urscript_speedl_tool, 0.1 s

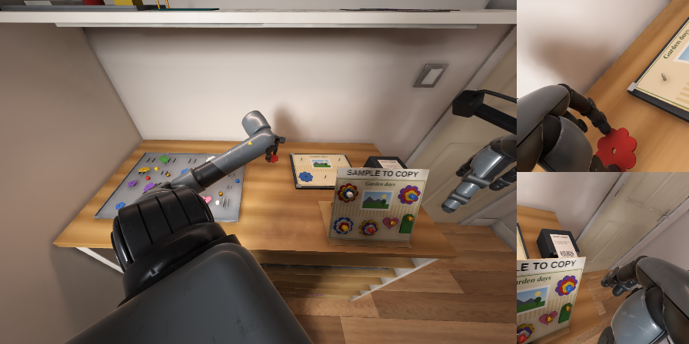R 360 233 197, 0 100 0, 81 0 59, 96, tips 17 -13 122, 29 106 123, 6 107 125, -18 107 121. L 54 468 582, 5 100 -1, -36 1 -93, 22, tips 17 -21 123, 26 -73 124, 6 -45 63, -14 -42 56. Base. Head 54 44. Camera 533, 0 70 71, 100 0 0

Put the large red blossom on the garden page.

speedl(in_tool([0.000, 0.000, 0.000, 0.00, 0.00, 0.00]), a=5) # right
rq_move(0) # right
set_thumb([0.000, 0.000, 0.000]) # right
set_index([0.000, 0.000, 0.000]) # right
set_middle([0.000, 0.000, 0.000]) # right
set_ring([0.000, 0.000, 0.000]) # right
speedl(in_tool([0.185, -0.132, 0.010, -0.04, -0.11, 0.33]), a=5) # left
rq_move(238) # left
set_thumb([0.000, 0.000, 0.000]) # left
set_index([0.000, 0.000, 0.000]) # left
set_middle([0.000, 0.000, 0.000]) # left
set_ring([0.000, 0.000, 0.000]) # left
set_base([0.000, 0.000, 0.00])
set_head([0.00, 0.00])
